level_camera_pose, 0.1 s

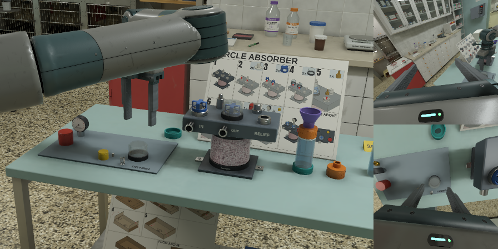R -116 448 1162, 0 100 -1, 85 -1 -53, 74. L -518 132 1315, 81 20 55, 53 17 -83, 128. Base. Camera 575, 1 37 93, 100 -3 0
R471612541500600499585499447074 L370533579581520555553517417128 B500500500

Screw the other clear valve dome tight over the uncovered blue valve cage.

R469622541500600500591500459074
